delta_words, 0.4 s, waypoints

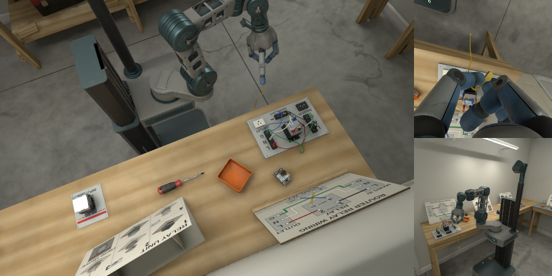R 161 926 709, 19 97 -13, 98 -20 -9, 1, tips 0 -9 157, -24 0 99, 0 11 156, -127 0 135. Base. Camera 1996, -7 92 38, 100 7 0

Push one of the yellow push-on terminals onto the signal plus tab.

R down 60 near 20 tipnear 19 cw 5 tipleft 3 close 1t500510495i500500500m500489494r499500499 B500500501
